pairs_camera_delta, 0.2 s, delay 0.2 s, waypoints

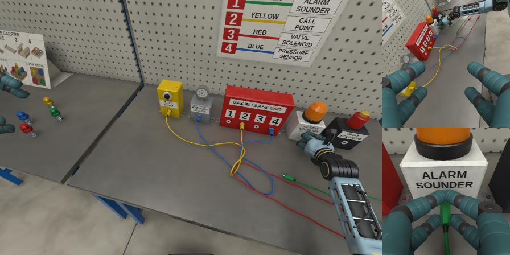R 490 43 679, 24 -38 89, 96 20 -18, 0, tips 19 -5 129, 19 4 130, -19 11 130, -19 -14 130. L -307 -37 271, 87 17 47, 1 94 -35, 51, tips 19 33 131, 19 -33 131, -19 -33 131, -19 33 131. Base. Head 0 48. Camera 1457, 0 -67 -74

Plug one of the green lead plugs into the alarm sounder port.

R: position x=+3 y=-10 z=+8 rotation rx=+0.0 ry=+0.1 rz=+0.0 grip=+1 thumb thumb_x=+0 thumb_y=+19 thumb_z=-12 index index_x=+0 index_y=-29 index_z=-21 middle middle_x=+0 middle_y=-31 middle_z=-19 ring ring_x=+0 ring_y=+31 ring_z=-18 | L: position x=-1 y=+1 z=-1 rotation rx=-0.4 ry=+0.1 rz=+0.0 grip=+1 thumb thumb_x=+0 thumb_y=+0 thumb_z=+0 index index_x=+0 index_y=+0 index_z=+0 middle middle_x=+0 middle_y=+0 middle_z=+0 ring ring_x=+0 ring_y=+0 ring_z=+0 | base forward=+0 left=+0 turn_left=+0.0
